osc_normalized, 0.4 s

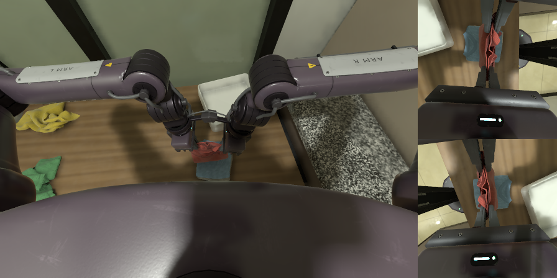R 333 -46 221, 1 22 -97, 100 -6 0, 7. L 340 46 221, -1 -22 -98, -100 5 0, 5. Base. Head 0 64. Camera 118 0 723, 43 0 -90, 0 -100 0

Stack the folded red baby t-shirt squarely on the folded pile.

[-0.045, -0.025, -0.004, 0.000, 0.000, 0.000, 0.87, -0.044, -0.022, -0.001, 0.000, 0.000, 0.000, 0.87, 0.000, 0.000, 0.000, 0.000, 0.000]
